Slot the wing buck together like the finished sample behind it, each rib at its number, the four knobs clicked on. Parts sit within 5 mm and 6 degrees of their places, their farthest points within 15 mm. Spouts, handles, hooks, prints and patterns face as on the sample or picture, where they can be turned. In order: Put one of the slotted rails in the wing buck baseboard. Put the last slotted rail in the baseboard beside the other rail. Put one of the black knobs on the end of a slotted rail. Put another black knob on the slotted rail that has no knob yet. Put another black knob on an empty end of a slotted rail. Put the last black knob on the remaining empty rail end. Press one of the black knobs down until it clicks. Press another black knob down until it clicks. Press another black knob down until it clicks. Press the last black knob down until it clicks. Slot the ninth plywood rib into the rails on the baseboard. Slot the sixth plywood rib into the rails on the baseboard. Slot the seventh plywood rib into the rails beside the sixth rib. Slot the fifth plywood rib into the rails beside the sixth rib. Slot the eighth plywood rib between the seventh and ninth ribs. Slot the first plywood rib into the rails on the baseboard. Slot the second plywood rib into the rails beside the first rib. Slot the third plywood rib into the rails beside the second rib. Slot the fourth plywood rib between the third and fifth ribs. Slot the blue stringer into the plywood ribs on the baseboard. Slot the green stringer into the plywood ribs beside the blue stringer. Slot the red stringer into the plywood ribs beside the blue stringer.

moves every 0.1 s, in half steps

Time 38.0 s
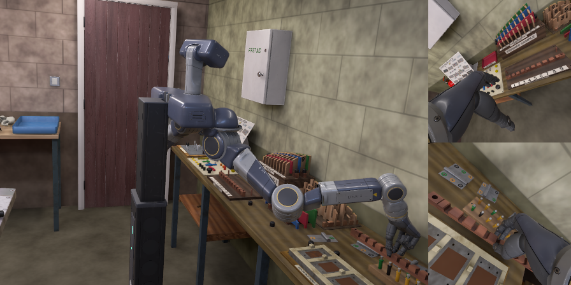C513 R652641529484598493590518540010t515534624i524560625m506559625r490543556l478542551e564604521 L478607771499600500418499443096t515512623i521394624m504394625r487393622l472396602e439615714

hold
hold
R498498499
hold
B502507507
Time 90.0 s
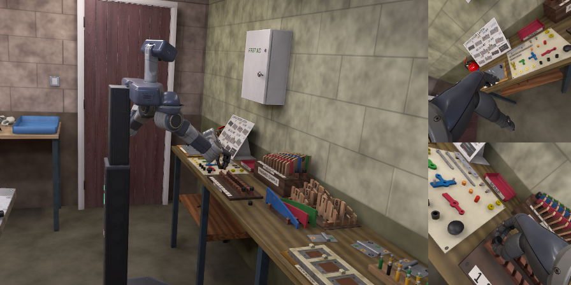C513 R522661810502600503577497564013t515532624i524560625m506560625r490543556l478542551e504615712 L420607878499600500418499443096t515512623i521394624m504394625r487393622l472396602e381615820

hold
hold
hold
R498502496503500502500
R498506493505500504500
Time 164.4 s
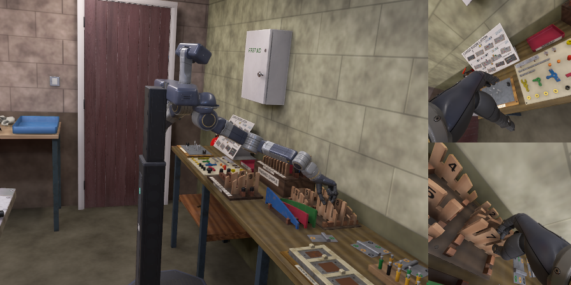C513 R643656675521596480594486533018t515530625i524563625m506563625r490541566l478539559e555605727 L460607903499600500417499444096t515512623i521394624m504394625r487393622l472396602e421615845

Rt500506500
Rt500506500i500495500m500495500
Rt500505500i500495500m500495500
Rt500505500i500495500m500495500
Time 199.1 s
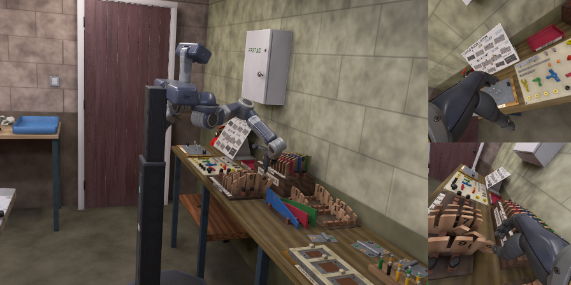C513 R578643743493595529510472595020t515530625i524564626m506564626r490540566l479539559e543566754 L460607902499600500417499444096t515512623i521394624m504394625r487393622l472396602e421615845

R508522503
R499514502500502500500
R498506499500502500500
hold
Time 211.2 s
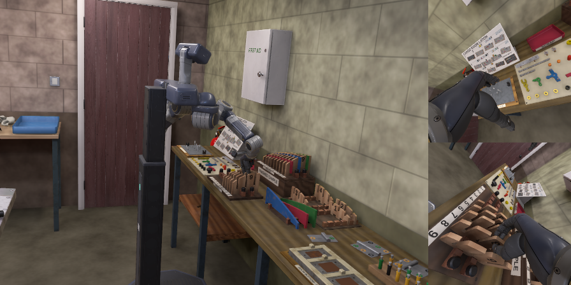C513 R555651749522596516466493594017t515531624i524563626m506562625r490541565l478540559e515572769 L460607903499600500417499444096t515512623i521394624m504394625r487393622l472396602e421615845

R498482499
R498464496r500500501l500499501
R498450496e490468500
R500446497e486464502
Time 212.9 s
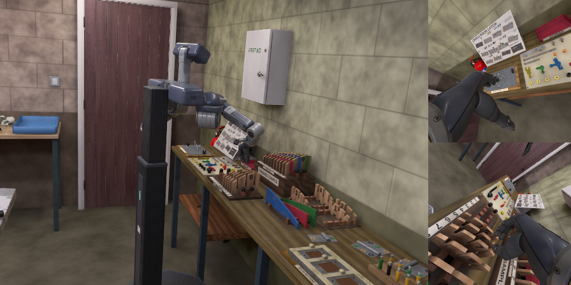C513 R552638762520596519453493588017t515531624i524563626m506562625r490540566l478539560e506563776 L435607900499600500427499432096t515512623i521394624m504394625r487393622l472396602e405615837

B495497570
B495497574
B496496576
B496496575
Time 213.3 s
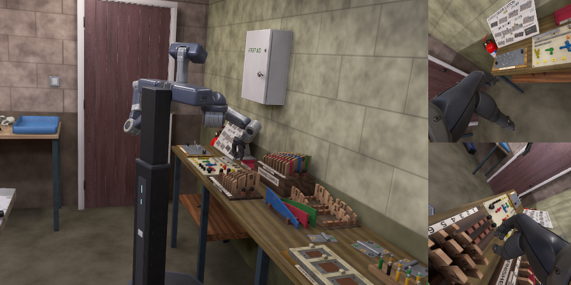C513 R543638780515596523434493575017t515531624i524563626m506562625r490540566l478539560e495563783 L398607888499600500444499417096t515512623i521394624m504394625r487393622l472396602e383615821

B496496573
B496497569
B496497563
B496497554
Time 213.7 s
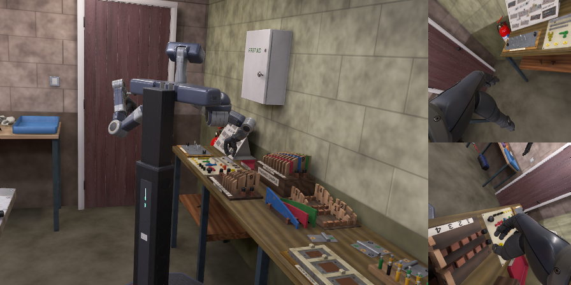C513 R532638795510596525420493560017t515531624i524563626m506562625r490540566l478539560e484563788 L367607870500600500462499407096t515512623i521394624m504394625r487393622l472396602e367615801

B497498544
B498499534
B499499523
B499499510
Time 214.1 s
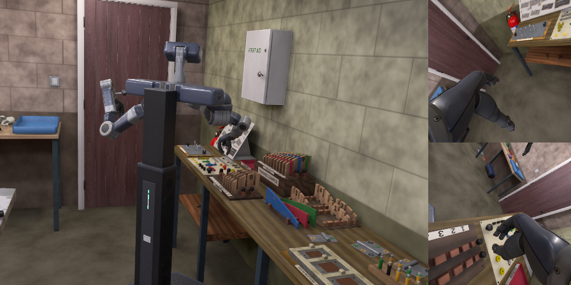C513 R524638802507596526414493550017t515531624i524563626m506562625r490540566l478539560e478563790 L353607858500600500473500404096t515512623i521394624m504394625r487393622l472396602e360615790

hold
hold
hold
hold
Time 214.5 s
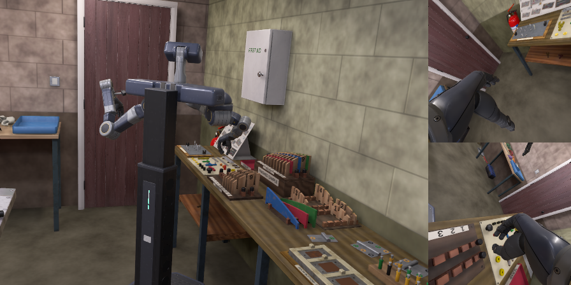C513 R525638802507596526414493550017t515531624i524563626m506562625r490540566l478539560e478563790 L353607858499600499473499404096t515512623i521394624m504394625r487393622l472396602e360615789

R500486497
R501472496
R502464497
R502462497e490492493
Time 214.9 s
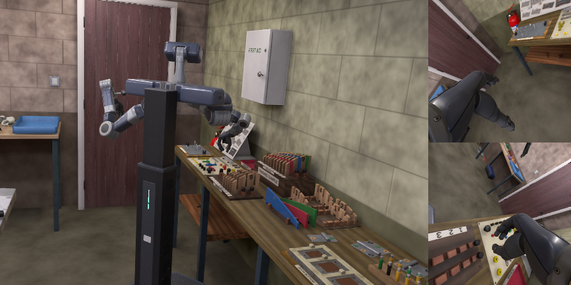C513 R525633802507596526414493550017t515531624i524563626m506562625r490540566l478539560e477561789 L353607858500600499473499404096t515512623i521394624m504394625r487393622l472396602e360615789

R500468497e488504493
R500478497e486508495
Re497506498
hold
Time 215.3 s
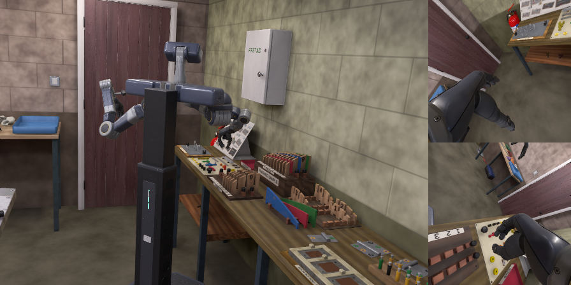C513 R524628802507596526414493550017t515531624i524563626m506562625r490540566l478539560e475562788 L353607858500600499473499404096t515512623i521394624m504394625r487393622l472396602e360615789

hold
hold
hold
hold
Re491522498
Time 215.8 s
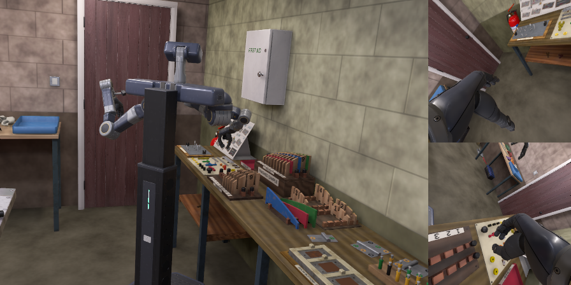C513 R524628802507596526414492550017t515531624i524563626m506562625r490540566l478539560e475562788 L353607858499600499473499404096t515512623i521394624m504394625r487393622l472396602e360615789

Re488542499
R502498497e493544500
Re493526500
hold
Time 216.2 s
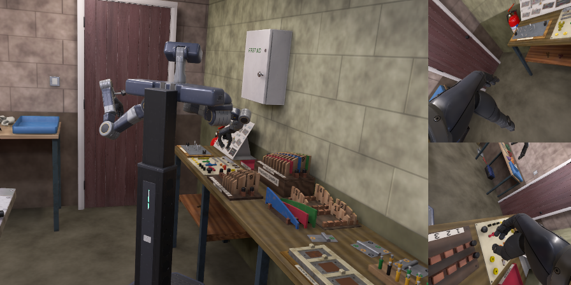C513 R525628802507596526414493550017t515531624i524563626m506562625r490540566l478539560e474570788 L353607858500600499473499404096t515512623i521394624m504394625r487393622l472396602e360615789

hold
hold
B499503494
B498510479
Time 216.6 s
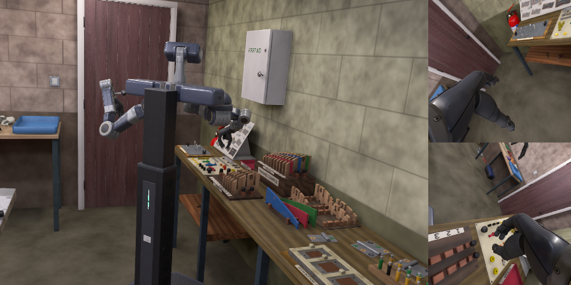C513 R525628802507596526414493551017t515531624i524563626m506562625r490540566l478539560e474570788 L353607859499600499472499404096t515512623i521394624m504394625r487393622l472396602e360615790

B496518462
B494523452
B494523452
B496518462
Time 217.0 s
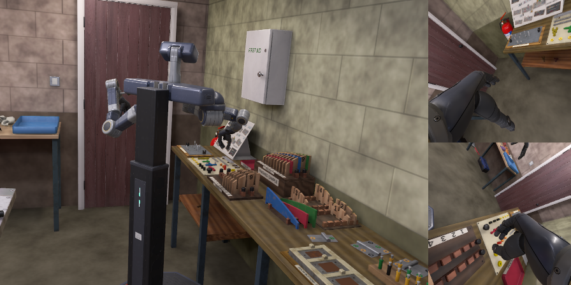C513 R524628795511596525422493562017t515531624i524563626m506562625r490540566l478539560e472570788 L361607874500600499460499408096t515512623i521394624m504394625r487393622l472396602e359615805

B498510480
hold
hold
hold
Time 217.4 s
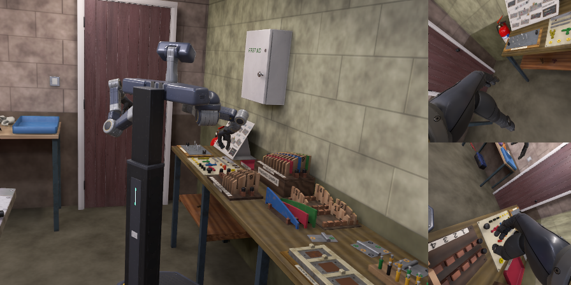C513 R524628793511596525424492564017t515531624i524563626m506562625r490540566l478539560e472570789 L365607878499600499457499410096t515512623i521394624m504394625r487393622l472396602e359615809

hold
hold
hold
hold
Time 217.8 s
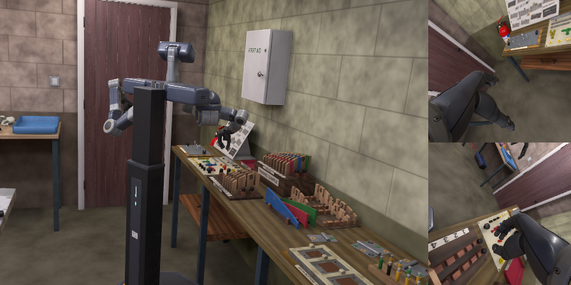C513 R524628794512596525424493564017t515531624i524563626m506562625r490540566l478539560e471570788 L364607878500600499457499410096t515512623i521394624m504394625r487393622l472396602e360615809

hold
R505478494e501470498
R508460489500504500500e508440496
R535472466503518500500e540446507
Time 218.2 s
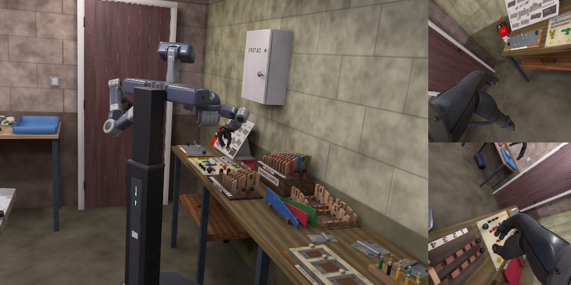C513 R525623793512596525424492565017t515531624i524563626m506562625r490540566l478539560e473564788 L365607878499600500457499410096t515512623i521394624m504394625r487393622l472396602e359615809

R565500443503530500500e585464516
R581518431502536501500e614462515
R585522429502538501500e626456502
R583520429503536500500e621478495
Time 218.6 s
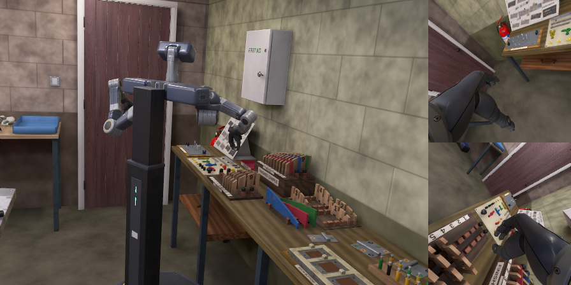C513 R541626779517596523444491582017t515531624i524563626m506562625r490540566l478539560e496555791 L364607878499600500457499410096t515512623i521394624m504394625r487393622l472396602e360615809

R578520429503536500500e612506494
R578520429503538500500e610520487
R580522430501538498500e604524478
R581522431501536498500e597522470
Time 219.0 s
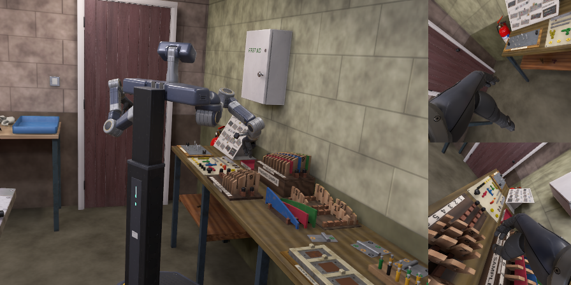C513 R559630764523595519469489594017t515531624i524563626m506562625r490540566l478539560e521558788 L364607878500600500457499410096t515512623i521394624m504394625r487393622l472396602e359615809

R581522431501536498500e590520463
R583520429502538497500e583518459
R580520430502538497500e575516456 L500498497
R580522430501538498500e569514451
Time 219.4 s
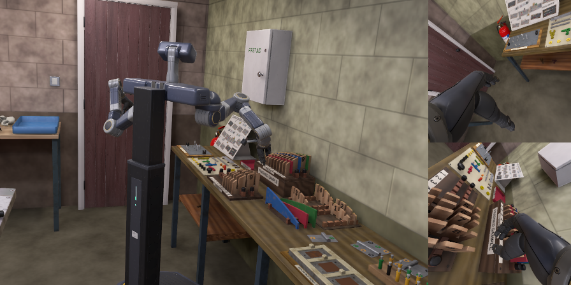C513 R577635749529595513496487599017t515531624i524563626m506562625r490540566l478539560e540562779 L364607878499600500457499410096t515512623i521394624m504394625r487393622l472396602e359615809

R581522431501536498500e561514451
R581520431502536497500e553526455
R580520433502538497500e544528461
R580522433502538497500e540516460
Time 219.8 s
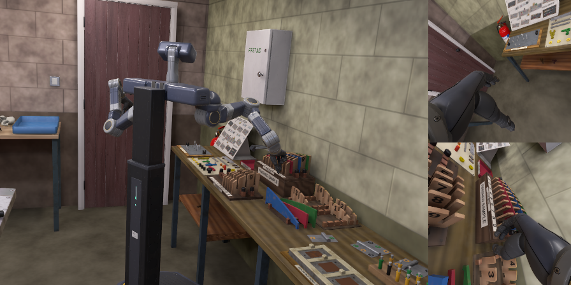C513 R595640734533594506524485596017t515531624i524563626m506562625r490540566l478539560e553566768 L364607878499600500457499410096t515512623i521394624m504394625r487393622l472396602e360615809

R579522431502538497500e537514458
R581520431501538496500e533514455
R581520431500536497500e531512456
R580522433500536497500e527512458
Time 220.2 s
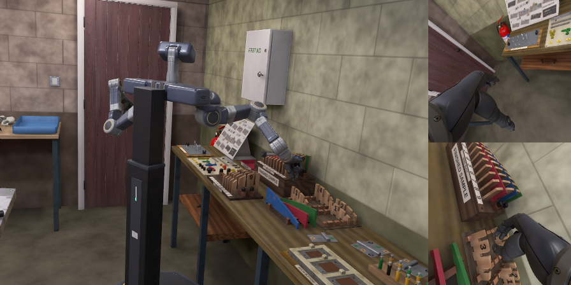C513 R614645719535594498550484585017t515531624i524563626m506562625r490540566l478539560e561569758 L364607878499600500457499410096t515512623i521394624m504394625r487393622l472396602e359615809

R582522434501538496500e522514464
R582520434501538496500e521518461
R582520434500538497500e523516460
R582522434498538496500e517520460 Le500502500
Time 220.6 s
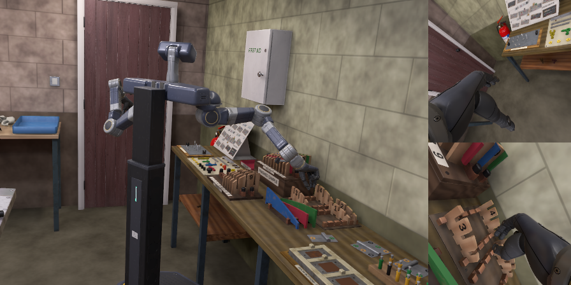C513 R632650703534593489571482568017t515531624i524563626m506562625r490540566l478539560e566573748 L364607878499600500457499410096t515512623i521394624m504394625r487393622l472396602e360615809

R582520434498536496500e515522459
R582520434498536496500e514526458
R581520435498536496500e514526451
R573518442498534496500e511522451
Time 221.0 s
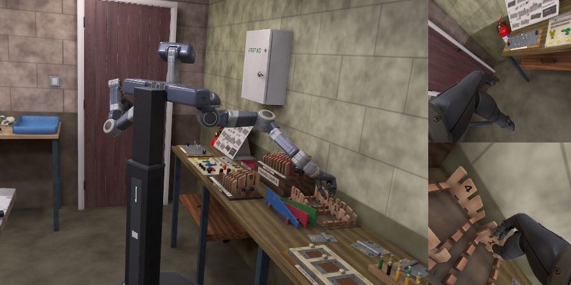C513 R650655688531593479587481546017t515531624i524563626m506562625r490540566l478539560e570578737 L365607878499600500457499410096t515512623i521394624m504394625r487393622l472396602e359615809

R560516453498528496500
R537522470498518496500
R517522488500508497500
R507512498
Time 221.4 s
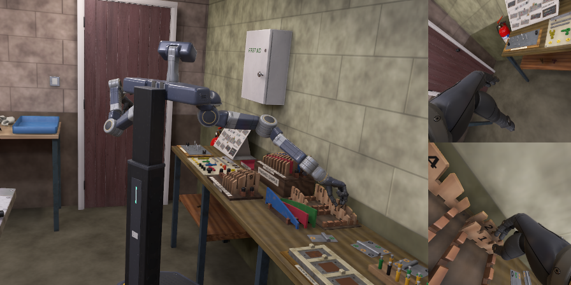C513 R659660681529592474592479532017t515531624i524563626m506562625r490540566l478539560e571583730 L365607878499600500457499410096t515512623i521394624m504394625r487393622l472396602e360614809

R502502501
hold
hold
hold
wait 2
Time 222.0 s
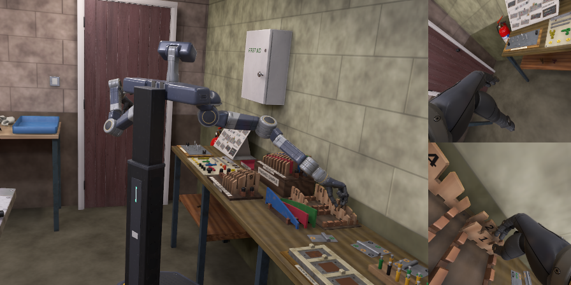C513 R659660681530592474592479532017t515531624i524563626m506562625r490540566l478539560e571584730 L365607878499600500457499410096t515512623i521394624m504394625r487393622l472396602e360614809

R497500500
hold
hold
hold
R501512498
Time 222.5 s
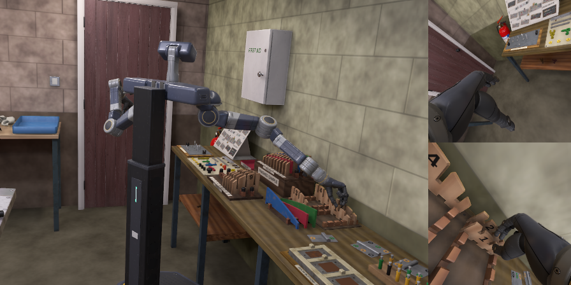C513 R659660681530592474592479532017t515531624i524563626m506562625r490540566l478539560e571584730 L365607878499600500457499410096t515512623i521394624m504394625r487393622l472396602e360614809

R502524497
R501528496
R500522497
R500512500
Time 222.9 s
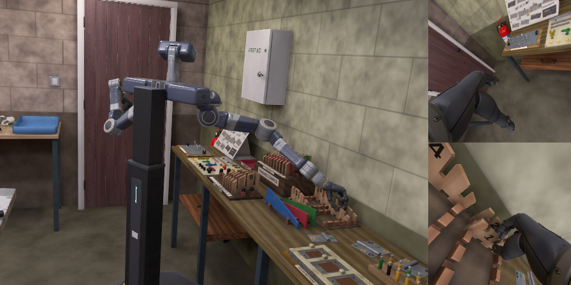C513 R659666681530592474592479532017t515531624i524563626m506562625r490540566l478539560e570588728 L365607878499600500457499410096t515512623i521394624m504394625r487393622l472396602e360614809

hold
R498498499
Rt500504500i500495500m500496500
R498500499t500505500i500494500m500495500
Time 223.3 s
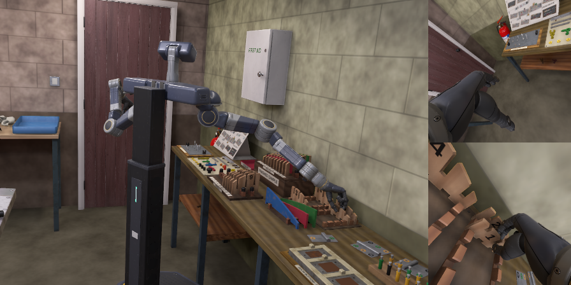C513 R659666681530592474592479532015t515532624i524562626m506562625r490540566l478539560e570588727 L365607878499600500457499410096t515512623i521394624m504394625r487393622l472396602e360614809

Rt500505500i500494500m500495500
Rt500505500i500493499m500495500
Rt500504500i500493500m500495500
Rt500501500i500495500m500499500
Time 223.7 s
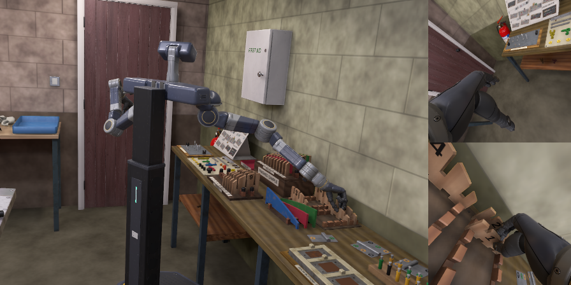C513 R659666681530592474592479532004t515536625i524555626m507556626r490540566l478539560e570588727 L365607878499600500457499410096t515512623i521394624m504394625r487393622l472396602e360614809

Rt501506497i499497498m500498498r500500499l501500499
Rt502513495i498495497m499496497r500500497l501500497
Rt502517493i498494496m499494496
Rt502515495i498493497r500500497l501500497
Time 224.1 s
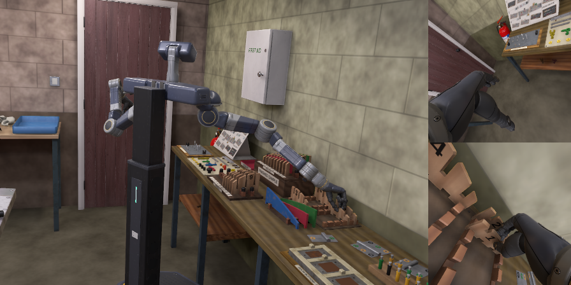C513 R659666681530592474592479532002t515538624i524554625m506555625r490540564l479539557e570588727 L365607878499600500457499410096t515512623i521394624m504394625r487393622l472396602e360614809

Ri498492497r500500497l501501497
Rm500494498
Rr500500497l500500498
Rr500500497l500500498
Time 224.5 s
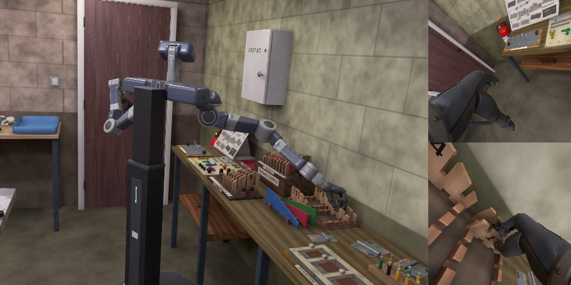C513 R659666681530592474592479532001t515539624i523554626m506555625r490540561l479540554e570588727 L365607878499600500457499410096t515512623i521394624m504394625r487393622l472396602e360614809

Re498510506
Rr500501497l500501498e493528512
Re488538516
Re486540512
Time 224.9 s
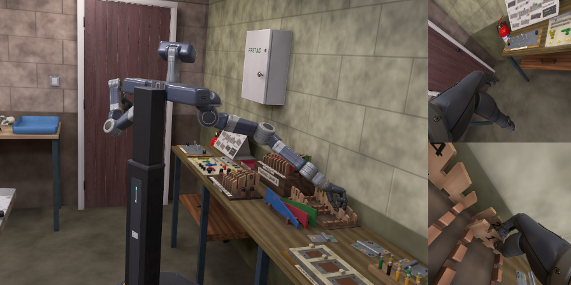C513 R659666681530592474592479533001t515539624i523554626m507555625r490541557l479540552e569593729 L365607878499600500457499410096t515512623i521394624m504394625r487393622l472396602e359615809

Re484544508
R498500499500500500500r499501499l500501499e484542505
Re485538504
Re483538500
